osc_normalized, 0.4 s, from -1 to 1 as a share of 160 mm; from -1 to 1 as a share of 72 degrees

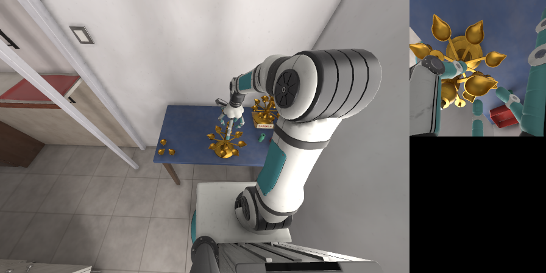R 515 28 220, -2 0 -100, 5 -100 0, 63, tips 0 -40 146, 113 -37 129, 23 32 146, -23 32 146, -113 -37 129. Base. Camera 13 186 846, 55 -1 -84, -1 -100 0

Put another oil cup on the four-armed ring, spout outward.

[0.003, 0.148, 0.229, -0.001, -0.001, -0.018, 0.09, 0.000, 0.000, 0.000, 0.000, 0.000, 0.000, 0.000, 0.000, 0.000, 0.000, 0.000, 0.000, 0.000, 0.000, 0.000, 0.000, 0.000, 0.000]
